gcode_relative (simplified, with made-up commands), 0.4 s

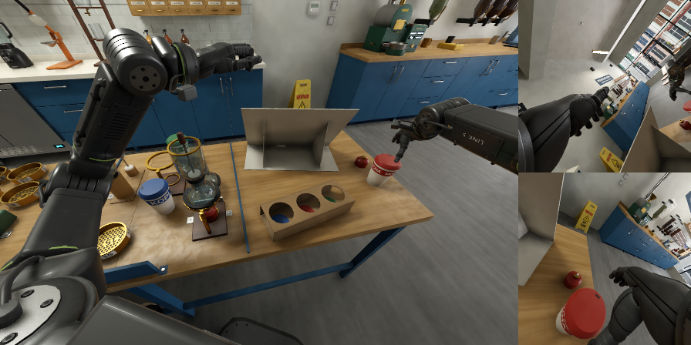R 731 -299 962, 0 0 -100, 98 -20 0, 81, tips 13 -24 96, 18 103 96, 3 103 97, -10 103 94, -24 99 77. L 530 174 1204, 59 -36 -72, -59 42 -69, 0, tips 54 -80 67, 19 -68 89, 4 -71 93, -11 -66 89, -26 -58 77. Base. Head 16 44. Camera 133 23 1330, 69 20 -70, 28 -96 0

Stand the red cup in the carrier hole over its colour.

T1 G91 G1 X0.6 Y0.3 Z-7.6
